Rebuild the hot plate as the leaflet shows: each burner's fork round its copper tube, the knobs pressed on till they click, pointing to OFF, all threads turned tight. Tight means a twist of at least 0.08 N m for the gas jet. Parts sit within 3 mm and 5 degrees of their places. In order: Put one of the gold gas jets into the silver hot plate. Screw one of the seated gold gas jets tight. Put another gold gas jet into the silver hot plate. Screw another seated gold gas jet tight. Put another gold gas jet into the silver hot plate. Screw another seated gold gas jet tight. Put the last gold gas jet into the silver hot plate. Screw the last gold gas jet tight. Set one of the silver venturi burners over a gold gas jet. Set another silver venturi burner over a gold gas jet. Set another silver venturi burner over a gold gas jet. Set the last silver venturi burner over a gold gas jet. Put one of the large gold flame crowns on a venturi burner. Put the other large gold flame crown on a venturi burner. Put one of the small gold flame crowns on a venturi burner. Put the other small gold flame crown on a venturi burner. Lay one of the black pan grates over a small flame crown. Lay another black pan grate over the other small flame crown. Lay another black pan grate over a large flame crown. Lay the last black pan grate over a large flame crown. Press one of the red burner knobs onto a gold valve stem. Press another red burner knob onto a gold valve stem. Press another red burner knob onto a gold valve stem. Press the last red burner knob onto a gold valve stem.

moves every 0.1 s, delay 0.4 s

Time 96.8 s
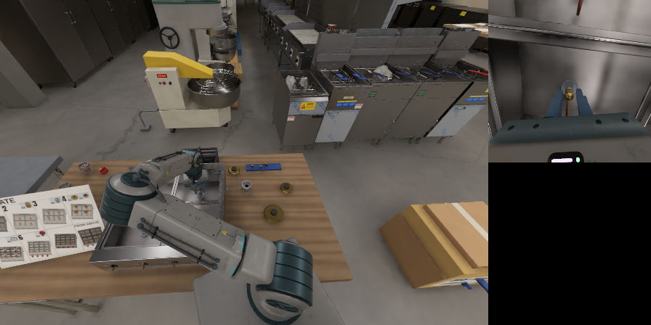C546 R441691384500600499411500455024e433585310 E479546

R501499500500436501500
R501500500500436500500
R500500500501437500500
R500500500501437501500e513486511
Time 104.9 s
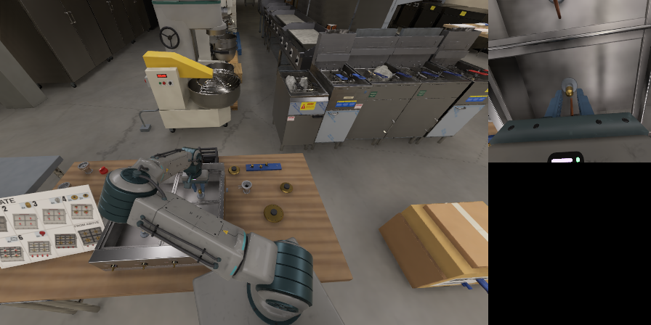C546 R441685384500600500400500493027e434581308 E479546

R500497500500496500500
hold
hold
R507479504498493498500
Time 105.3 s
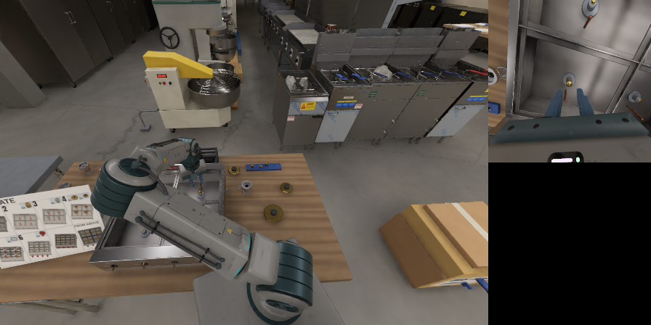C546 R441674384500600500411500454027e437573307 E479546

R515460510496484497500
R529459523493474496500e518486523
R542476533491467496500e521497540
R549489541490463498500e525503551
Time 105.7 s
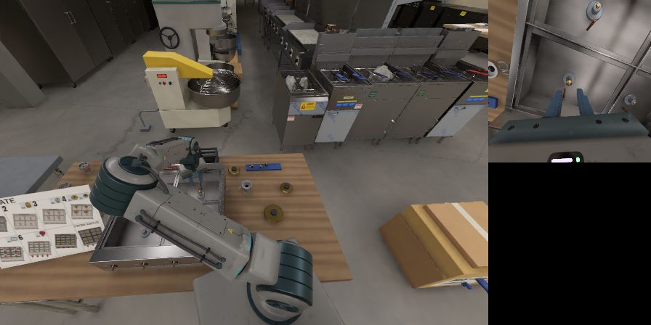C546 R441673384500600499412500452027e438572307 E479546

R550493542490462500497e529504552
R551496540492463503500e532505550
R550498541493463505500
R549500542495464506500
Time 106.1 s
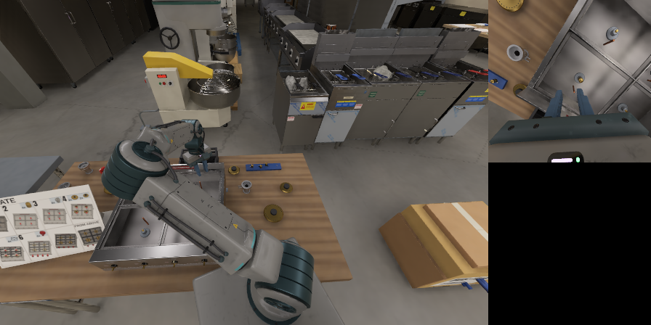C546 R454660393508599491436498423027e446568320 E479546

R549501543497465507500
R548503542499465508500
R548505543500465509500
R547510543503466509500
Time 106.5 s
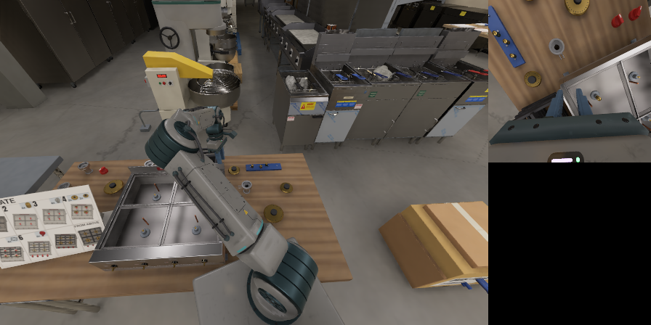C546 R474659410510598483483485403024e460571339 E479546

R546516542505468509500e542518530
R541527538507470508500
R534538533508474506500
R521551521507481504500
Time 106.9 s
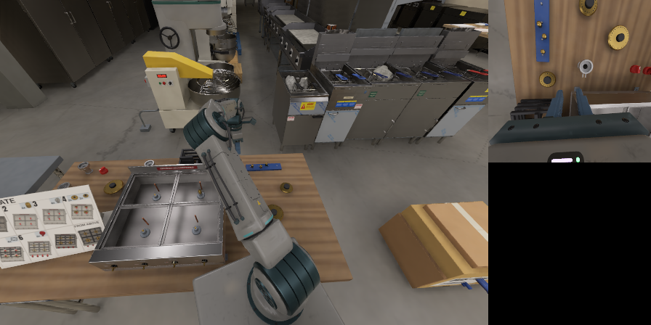C546 R494660427507599485532484407024e478575354 E479546

R508559510505488502500
R500559502504493501500
R498552500503496500500
R499532500502498500500
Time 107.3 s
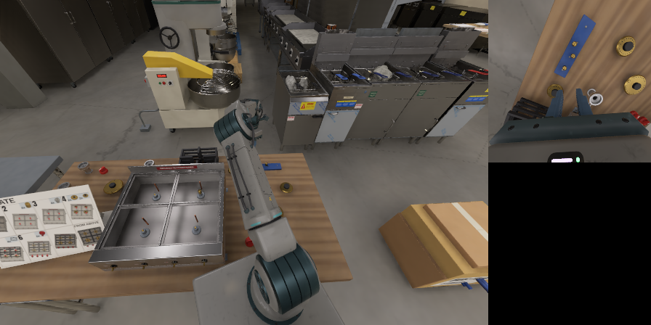C546 R510672441501600495567496426024e491585364 E479546

R499513500
hold
hold
hold
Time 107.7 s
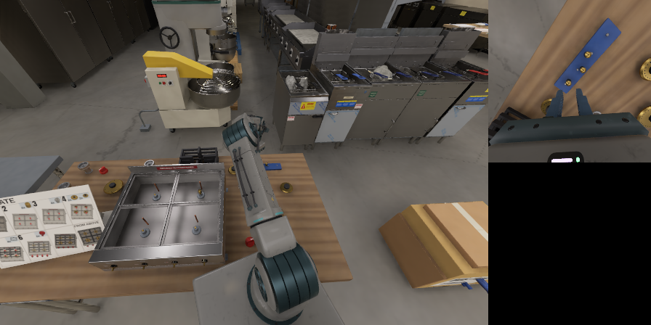C546 R511694442500600499574499432024e492595367 E479546

R498513499
R496525498
R497532497
R498527499
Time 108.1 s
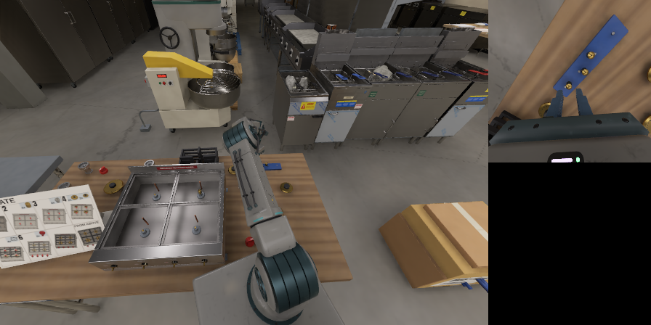C546 R511695442500600500574500433024e492595367 E479546

R500520499e498516502
R500513500
hold
hold
